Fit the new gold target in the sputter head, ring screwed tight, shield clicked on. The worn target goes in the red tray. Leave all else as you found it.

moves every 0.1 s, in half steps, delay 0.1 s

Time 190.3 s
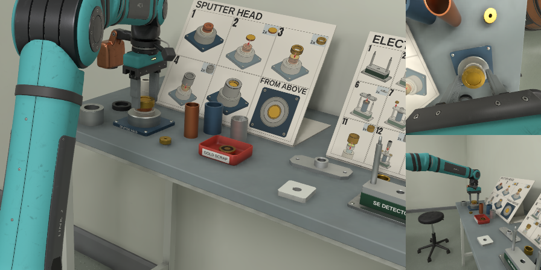C522 R473641633500600500453500412056

R499496498500358500500
R499498498498356501500
R501498497498356501500
R501498497500382500500
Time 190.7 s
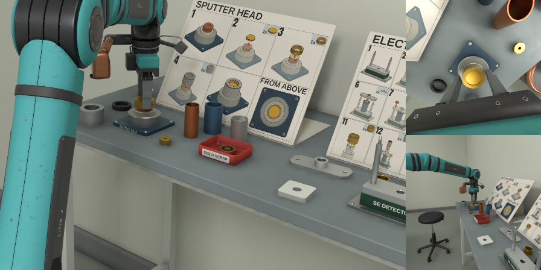C522 R472641633500600500534500406056

R501496497500428500500
R499496498500468500500
hold
R499496498500498500460
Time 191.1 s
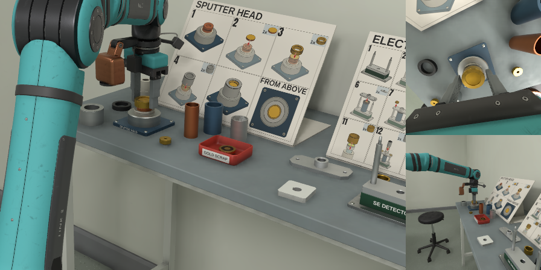C522 R473641633500600500570500429056

R499496498500502500460
R501496497500502500460
R499496498500500500490
R499496498500522500490
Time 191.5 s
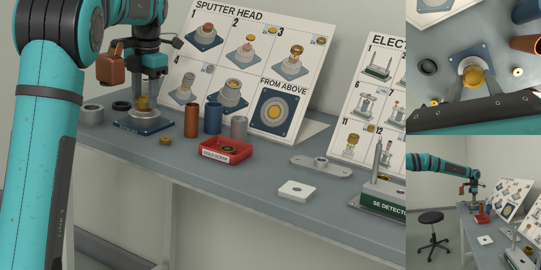C522 R473641633500600500570500429047

R499496498500564500490
R499496498500602500500
R499496498500622500500
R499496498500628500500
